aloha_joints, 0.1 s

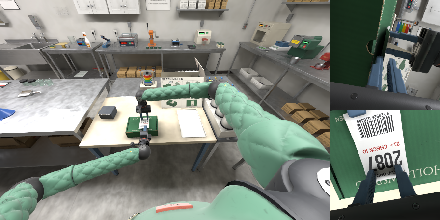R joints 76 27 -97 90 84 -78 -105, 771 -30 89, -13 3 -99, 20 98 0, 34. L joints 41 33 -88 116 -39 -72 1, 668 -22 94, 97 -19 -17, 17 -3 98, 10. Torso joints 806. Base. Camera 142 -23 770, 69 -20 -69, -27 -96 0
[0.710, 0.581, -1.530, 2.022, -0.685, -1.254, 0.023, 0.09, 1.321, 0.476, -1.700, 1.564, 1.474, -1.360, -1.837, 0.31, 0.806, 0.000, 0.000, 0.000]

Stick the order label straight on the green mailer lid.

[0.701, 0.601, -1.548, 2.067, -0.681, -1.284, 0.014, 0.09, 1.321, 0.474, -1.707, 1.560, 1.476, -1.351, -1.840, 0.31, 0.805, 0.000, 0.000, 0.000]
